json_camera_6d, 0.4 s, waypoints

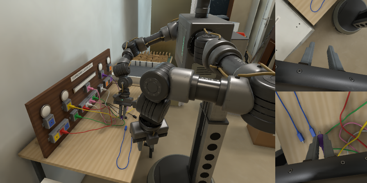R -95 150 1113, -10 98 19, -95 -15 27, 12. L 28 187 630, -7 72 69, 96 -14 24, 32. Base. Camera 1572, 0 -87 -49
{"right": {"position": [-0.095, 0.150, 1.113], "rotation": [-0.294, 0.150, -0.944, -0.950, -0.152, 0.272], "gripper": 0.012}, "left": {"position": [0.028, 0.187, 0.630], "rotation": [-0.269, -0.676, 0.686, 0.961, -0.139, 0.241], "gripper": 0.032}, "base": [0.000, 0.000, 0.000]}

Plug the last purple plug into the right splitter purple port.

{"right": {"position": [-0.050, 0.032, 1.178], "rotation": [-0.382, 0.082, -0.921, -0.912, -0.198, 0.360], "gripper": 0.000}, "left": {"position": [0.028, 0.188, 0.629], "rotation": [-0.268, -0.676, 0.686, 0.961, -0.138, 0.239], "gripper": 0.032}, "base": [0.000, 0.000, 0.000]}
